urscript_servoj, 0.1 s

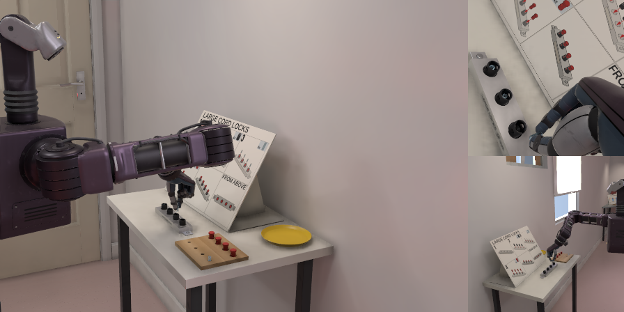R joints 96 16 -106 110 52 -67 85, 479 75 63, -1 0 -100, 94 34 -1, 0, tips 13 30 104, 14 46 105, 5 37 59, -8 34 53, -18 33 48. Torso joints 577. Base. Camera -299 -1129 583, 61 75 -25, 78 -63 2
servoj([1.6732, 0.2842, -1.8505, 1.9111, 0.9155, -1.1746, 1.4884])
rq_move(255)
set_thumb([0.013, 0.030, 0.104])
set_index([0.014, 0.046, 0.105])
set_middle([0.005, 0.037, 0.059])
set_ring([-0.008, 0.034, 0.053])
set_little([-0.018, 0.033, 0.048])
set_torso([0.577])
set_base([0.000, 0.000, 0.0000])

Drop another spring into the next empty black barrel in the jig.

servoj([1.6402, 0.2357, -1.8521, 1.8521, 0.8891, -1.1662, 1.4915])
set_thumb([0.013, 0.032, 0.103])
set_index([0.015, 0.042, 0.104])
set_middle([0.005, 0.037, 0.060])
set_little([-0.017, 0.033, 0.049])
set_base([0.000, 0.000, 0.0001])
